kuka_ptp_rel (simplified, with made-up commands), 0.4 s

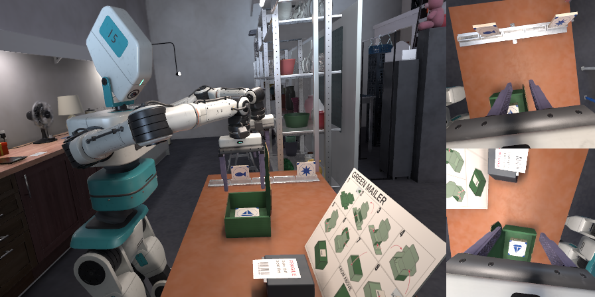R joints 107 31 -99 87 105 -88 -36, 506 -136 217, 2 4 -100, -100 -2 -2, 106. L joints 111 25 -108 70 101 -93 -47, 573 214 229, 6 17 -98, 100 2 6, 47. Torso joints 365. Base. Camera 550 -1011 552, -11 97 -23, 99 10 -8

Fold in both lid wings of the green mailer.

R: PTP_REL {A1 -3.84, A2 8.23, A3 3.91, A4 -5.07, A5 6.18, A6 7.09, A7 -13.37}
R: GRIP(56.4)
L: PTP_REL {A1 0.03, A2 0.00, A3 0.01, A4 -0.05, A5 0.02, A6 -0.03, A7 -0.05}
